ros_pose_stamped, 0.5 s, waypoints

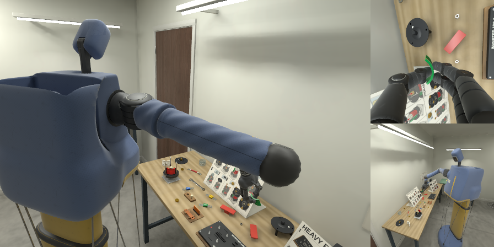R 380 -756 1026, 21 -30 -93, -59 72 -37, 0, tips 0 -11 176, 15 8 178, -15 10 178. Base. Camera -682 -696 1780, 90 30 -32, 32 -95 3
pose: {position: {x: 0.3797, y: -0.7558, z: 1.0263}, orientation: {x: -0.327, y: 0.926, z: -0.182, w: 0.051}}
gripper: {position: 0.0000}
thumb: {thumb_x: 0.0000, thumb_y: -0.0110, thumb_z: 0.1760}
index: {index_x: 0.0152, index_y: 0.0082, index_z: 0.1782}
middle: {middle_x: -0.0152, middle_y: 0.0100, middle_z: 0.1776}
base: {forward: 0.0000, left: 0.0000, turn_left: 0.000}

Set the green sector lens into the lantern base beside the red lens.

pose: {position: {x: 0.4769, y: -0.5963, z: 1.0612}, orientation: {x: -0.209, y: 0.968, z: -0.114, w: 0.082}}
thumb: {thumb_x: 0.0000, thumb_y: -0.0025, thumb_z: 0.1720}
index: {index_x: 0.0152, index_y: 0.0009, index_z: 0.1746}
middle: {middle_x: -0.0152, middle_y: 0.0033, middle_z: 0.1750}
base: {forward: 0.0000, left: 0.0001, turn_left: 0.000}
